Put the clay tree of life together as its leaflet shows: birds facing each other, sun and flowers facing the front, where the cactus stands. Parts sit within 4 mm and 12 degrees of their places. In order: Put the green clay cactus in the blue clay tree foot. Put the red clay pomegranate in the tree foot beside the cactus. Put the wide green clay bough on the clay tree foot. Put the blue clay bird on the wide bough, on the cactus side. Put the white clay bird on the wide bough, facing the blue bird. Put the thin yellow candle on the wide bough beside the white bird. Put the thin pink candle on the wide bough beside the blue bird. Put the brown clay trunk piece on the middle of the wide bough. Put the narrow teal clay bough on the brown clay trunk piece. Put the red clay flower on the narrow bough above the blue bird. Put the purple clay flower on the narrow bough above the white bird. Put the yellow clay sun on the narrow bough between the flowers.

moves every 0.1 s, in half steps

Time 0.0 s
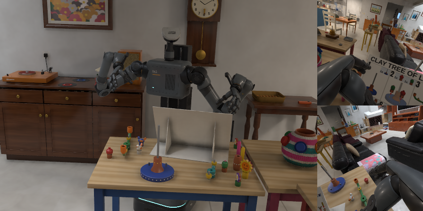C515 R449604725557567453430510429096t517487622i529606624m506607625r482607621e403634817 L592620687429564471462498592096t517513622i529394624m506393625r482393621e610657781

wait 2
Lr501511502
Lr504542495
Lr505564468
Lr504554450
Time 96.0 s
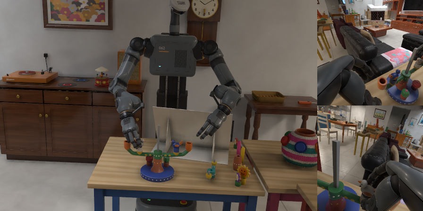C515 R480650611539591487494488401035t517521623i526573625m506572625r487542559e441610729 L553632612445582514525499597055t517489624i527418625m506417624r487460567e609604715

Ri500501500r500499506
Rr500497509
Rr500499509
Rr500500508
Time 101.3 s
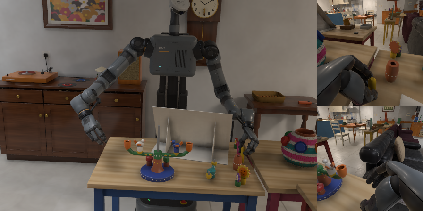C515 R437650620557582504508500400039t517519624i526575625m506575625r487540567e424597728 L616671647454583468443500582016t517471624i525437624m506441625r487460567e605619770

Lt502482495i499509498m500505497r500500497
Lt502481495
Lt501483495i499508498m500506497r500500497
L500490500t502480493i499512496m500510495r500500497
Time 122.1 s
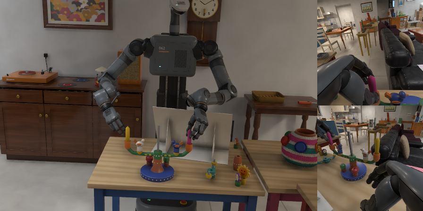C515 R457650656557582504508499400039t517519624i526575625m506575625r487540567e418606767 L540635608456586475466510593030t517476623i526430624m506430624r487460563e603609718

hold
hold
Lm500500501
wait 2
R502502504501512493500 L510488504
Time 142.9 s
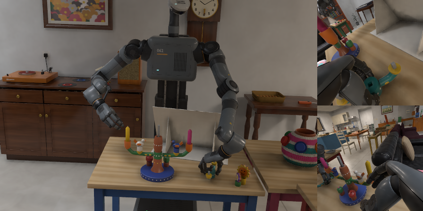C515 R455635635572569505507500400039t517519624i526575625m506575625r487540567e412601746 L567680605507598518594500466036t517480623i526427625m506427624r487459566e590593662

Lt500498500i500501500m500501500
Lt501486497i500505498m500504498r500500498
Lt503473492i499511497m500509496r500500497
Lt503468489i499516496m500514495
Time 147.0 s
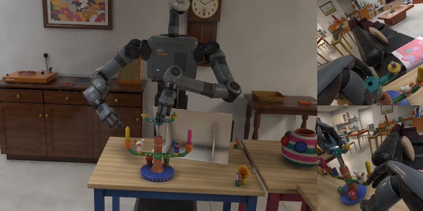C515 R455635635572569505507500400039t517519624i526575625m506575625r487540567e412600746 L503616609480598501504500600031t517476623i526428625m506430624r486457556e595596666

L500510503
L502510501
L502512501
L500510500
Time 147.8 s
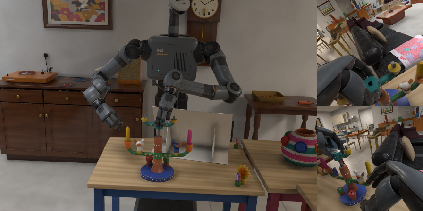C515 R455635635572569505507500400039t517519624i526575625m506575625r487540567e412600746 L503621609480598502506499600031t517477623i526428625m506430624r486457556e596597668

hold
L502502501
L502516501
L500532500
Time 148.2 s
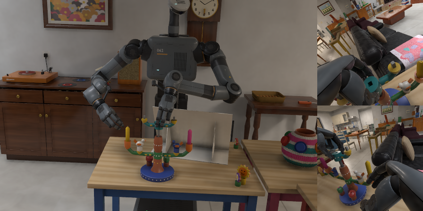C515 R455635635572569505507500400039t517519624i526575625m506575625r487540567e412600746 L503622609480598502506499600031t517476623i526428625m506430624r486457556e596598668

L499540502
L502540501
L500530500e506504505
L500520500t503467488
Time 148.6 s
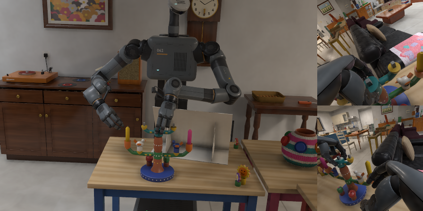C515 R455635635572569505507500400039t517519624i526575625m506575625r487540567e412600746 L503630609480598502506499600031t517476623i526428625m506430624r486457556e596600670

L500508500
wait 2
Lt503475492i499515496m500511496
Lt501491498i500505499m500504499
Lt500501500i500499500m500499500
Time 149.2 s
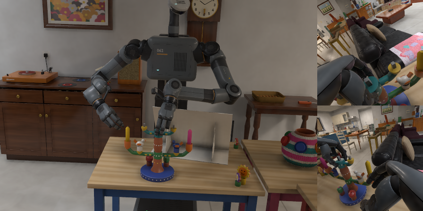C515 R455635635572569505507500400039t517519624i526575625m506575625r487540567e412600746 L503631609480598502506499600033t516477623i526427625m506429624r486457556e597600670

Lt500501500i500499500m500499500
Lt500501500i500498500m500498500
L500502500t500502500i500498500m500498500
Lt500507500i501495500m500494500r500501502
Lt501510500i501492500m500491500r500501505
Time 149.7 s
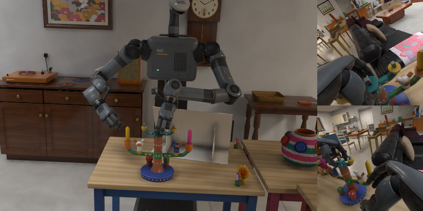C515 R455635635572569505507500400039t517519624i526575625m506575625r487540567e412600746 L503632609480598502506499600039t516481623i526424625m506426624r486457556e597600670

Lt501507500i500495500m500494500r500501505
Lt500502500i500499500m500498500r500501505
Lr500501505
Lt500499500r500501505
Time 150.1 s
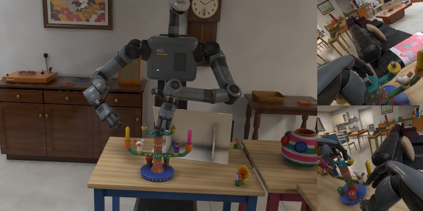C515 R455635635572569505507500400039t517519624i526575625m506575625r487540567e412600746 L503631609480598502506499600050t517487623i527420625m506420624r487459563e597600670

hold
hold
L507486501r500500501
L518468500
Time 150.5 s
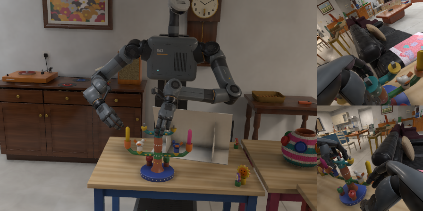C515 R455635635572569505507500400039t517519624i526575625m506575625r487540567e412600746 L504630609480598502506499600050t517486623i527420625m506420624r487460566e597600670

L535444499500500503500
L554432499502500504500
L585446502502500507500
L611472509502500510500e599482554
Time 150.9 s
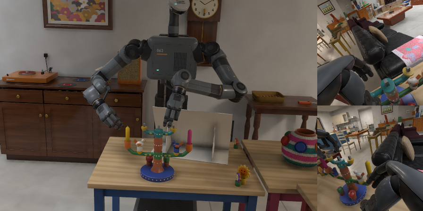C515 R455635635572569505507500400039t517519624i526575625m506575625r487540567e412600746 L515619609477597502506499600050t517486623i527420625m506420624r487460567e607597673

L627492512501502511500
L629504513501502511500
L627514515501500511500
L625520518501500511500
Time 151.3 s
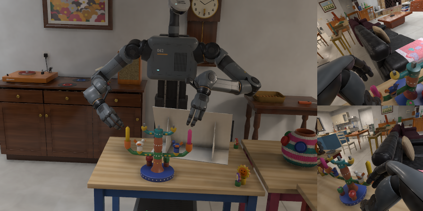C515 R455635635572569505507500400039t517519624i526575625m506575625r487540567e412601746 L542619612468595503506499600050t517486623i527420625m506420624r487460567e629591692

L622526518501500511500
L622530521501500511500
L624534522502500510500
L619538524502502510500
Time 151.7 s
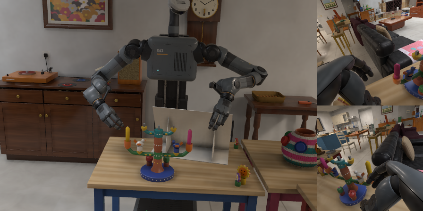C515 R455635635572569505507500400039t517519624i526575625m506575625r487540567e412600746 L568625616460592503507500600050t517486623i527420625m506420624r487460567e642580713

L617542527501502511500
L616546531501500511500
L612552536501500511500
L606556539502500510500
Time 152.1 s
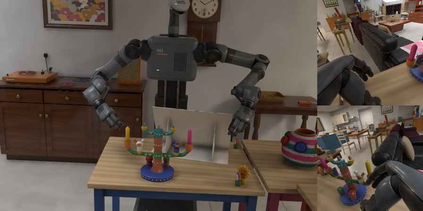C515 R455635635572569505507500400039t517519624i526575625m506575625r487540567e412600746 L593634622453588504508500600050t517486623i527420625m506420624r487460567e647565726

L597554541502500510500
L584550538502500510500
L562534530502502507500
L541520520502502504500
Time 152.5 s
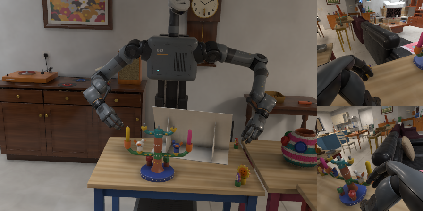C515 R455635635572569505507500400039t517519624i526575625m506575625r487540567e412601746 L611644630447584504508500600050t517486623i527420625m506420624r487460567e647567733

L519508509
hold
hold
L500500500500500500500
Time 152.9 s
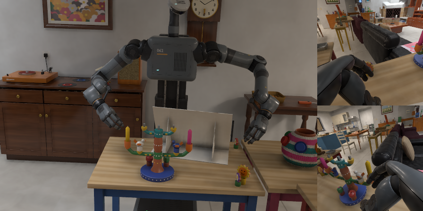C515 R455635635572569505507500400039t517519624i526575625m506575625r487540567e412600746 L613645631446584505508500600050t517486623i527420625m506420624r487460567e646569734

hold
hold
hold
B493500500
B482500500
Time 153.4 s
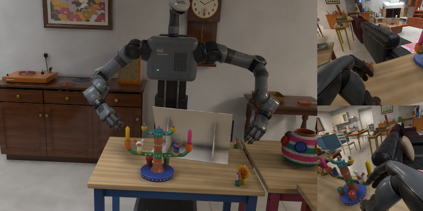C515 R455635636572569505507500400039t517519624i526575625m506575625r487540567e412600747 L613645631446584505508500600050t517486623i527420625m506420624r487460567e646569735

B468500500
B457500500
B448500500
B441500500
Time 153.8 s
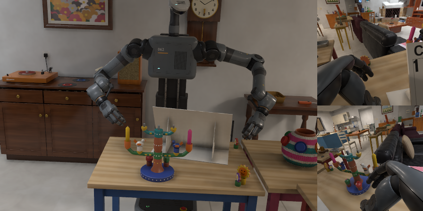C515 R457635653572569505507500400039t517519624i526575625m506575625r487540567e413600764 L615645649446584505508500600050t517486623i527420625m506420624r487460567e647569752

B437500500
B435500500
B437500500
B443500500
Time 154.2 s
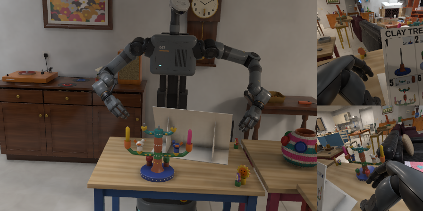C515 R459635681572569505506500400039t517519624i526575625m506575625r487540567e415600791 L617645676446584504508500600050t517486623i527420625m506420624r487460567e650569779

B451500499
B460500499
B472500500
B486500500
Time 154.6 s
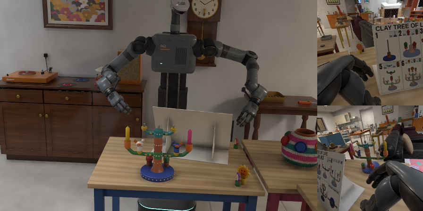C515 R460635699572569504506500400039t517519624i526575625m506575625r487540567e417600809 L618645694446584504508500600050t517486623i527420625m506420624r487460567e651569797

hold
hold
hold
hold
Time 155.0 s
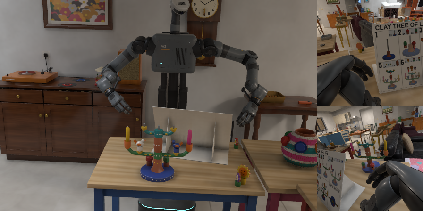C515 R460635698572569505506500400039t517519624i526575625m506575625r487540567e417601810 L618645694446584505508500600050t517486623i527420625m506420624r487460567e651569798

hold
L500502503499486492500t500499500
L498508499500474484500
L493504496502476486500t500496500i500502500m500502500r500500499e509446487
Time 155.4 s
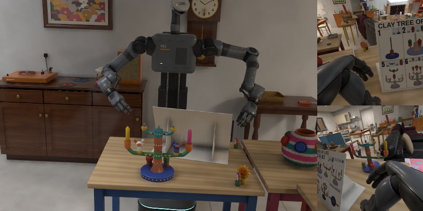C515 R460635699572569505506500400039t517519624i526575625m506575625r487540567e417600810 L619646694451587500498499600049t517486623i527420625m506420624r487460567e653561796

L485494493501482490500t500499500i500501500m500501500r500500501e498504514
L488492492498480490500r500500501e487556539
L494492492498480490500r500500501e479578545
L495494493500476487500i500501500
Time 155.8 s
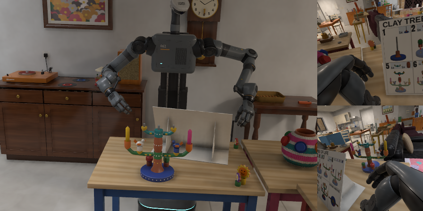C515 R460635699572569505506500400039t517519624i526575625m506575625r487540567e417601810 L617645692458590494484499599047t517485623i526421625m506421624r487460567e651568801

L492500501503466484500m500501500
L490506512506456481500t500499500
L493510523506450481500t500495500i500502500m500502500r500500499
L496514529505448485500t500500501i500501500m500500501
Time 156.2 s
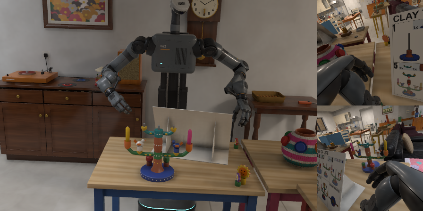C515 R460635699572569505506500400039t517519624i526575625m506575625r487540567e417601810 L616646694472595487455499590045t517484623i526422625m506422624r487460567e640589811

L498518530504448490500t500495500i500503500m500503500
L498520530502448494500t500501500i500501500m500501500e446554517
L498522530501448498500t500499500
L498522530499448502500i500501500m500501500
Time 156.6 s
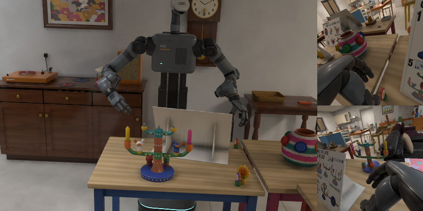C515 R460635699572569505506500400039t517519624i526575625m506575625r487540567e417600810 L616650701483596480424500565041t517482624i526424625m506424625r487460566e627602815

L497522531493450505500
L499522531488450505500t500499500
L499524531483450507500t500495499i500503499m500502499e435526526
L499526528481452507500t500499500i500501500m500501500e438522523
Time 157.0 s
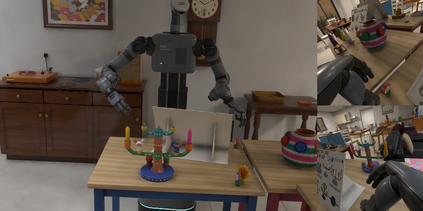C515 R460635699572569505506500400039t517519624i526575625m506575625r487540567e417601810 L617655707488593466405500533039t517481624i526426625m506425624r487460566e613609821

L499526526478452504500t500495500i500502500m500502500e435520520
L499526520477456502500t500501500i500499500m500499500
L498524511480462501500i500501500m500501500
L498520506483472501500t500501500
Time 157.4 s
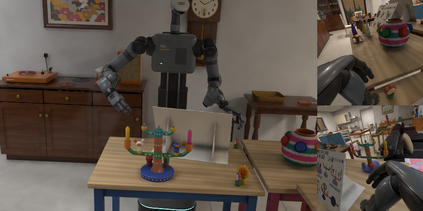C515 R460635699572569505506500400039t517519624i526575625m506575625r487540567e417601810 L617660710500587450400500500036t517479623i526427624m506426624r487460566e600613824

L499510502492486501500
hold
L501500498500500500500
hold
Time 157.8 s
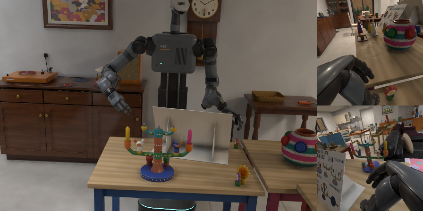C515 R460635699572569505506500400039t517519624i526575625m506575625r487540567e417601810 L617661710503584447400500494036t517479624i526427625m506427624r487460566e597614824

L501502496
L502514486
L501526474500498500500
L502534464
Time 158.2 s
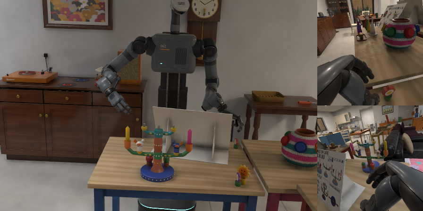C515 R460635699572569505506500400039t517519624i526575625m506575625r487540567e417601810 L617664708503584447400500493036t517479624i526427625m506427624r487460566e597616821

L504538459t500497500i500503500m500503500e505516457
L503536463t500495500i500502500m500502500
L503532469t500499500i500501500m500500501
L502528473t500499500i500501500m500501500
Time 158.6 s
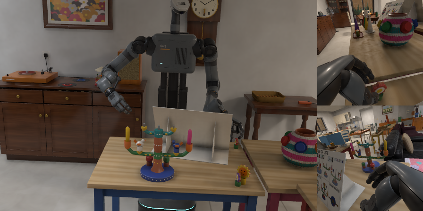C515 R460635699572569505506500400039t517519624i526575625m506575625r487540567e417600810 L618672700504584447400500493030t517476624i526429625m506429625r487460566e598619812

L500522479t501490498i500506499m500506499r500500499
L499512489t500498500i500503500m500504500r500500501
Lt500493499i500503500m500504499r500500499
Lt499504501i500499501m500499501r500500501
